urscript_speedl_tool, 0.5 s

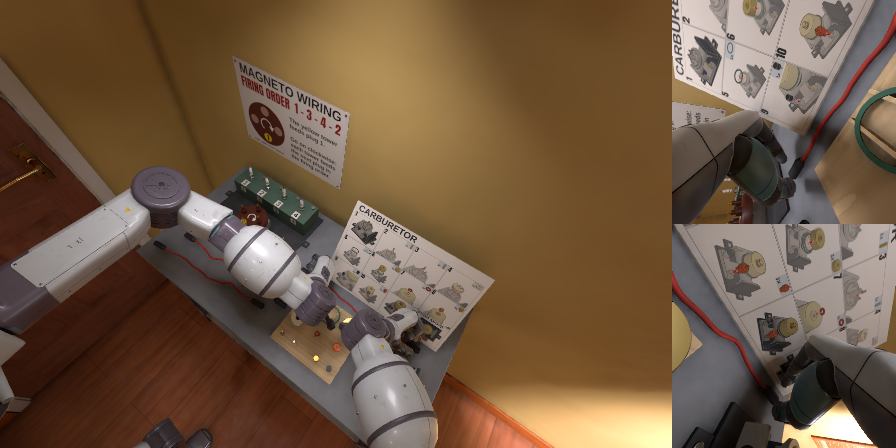R 296 909 204, 52 77 -38, 63 -4 77, 14, tips 22 34 154, 23 82 155, 9 54 93. L -27 912 428, -51 76 40, -58 4 -81, 15, tips 21 -33 153, 23 -82 155, 8 -54 93. Base. Camera 953, 6 83 56, 100 -8 0

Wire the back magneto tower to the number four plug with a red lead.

speedl(in_tool([0.028, -0.002, 0.033, 0.00, 0.00, 0.00]), a=5) # right
rq_move(225) # right
set_thumb([0.000, 0.000, 0.000]) # right
set_index([0.000, 0.000, 0.000]) # right
set_middle([0.000, 0.000, 0.000]) # right
speedl(in_tool([0.028, 0.002, 0.032, 0.00, 0.00, 0.00]), a=5) # left
rq_move(225) # left
set_thumb([0.000, 0.000, 0.000]) # left
set_index([0.000, 0.000, 0.000]) # left
set_middle([0.000, 0.000, 0.000]) # left
set_base([0.000, 0.000, 0.000])
